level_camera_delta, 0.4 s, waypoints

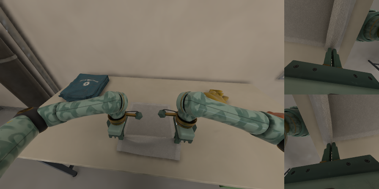R 154 425 193, -2 99 -10, 11 10 99, 4. L -99 444 218, -1 100 -10, -11 -10 -99, 4. Base. Head 7 40. Camera 1341, 0 64 77, 100 0 0

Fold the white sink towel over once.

R503514529493500500498 L502510524493500501499 B500500500 E501500
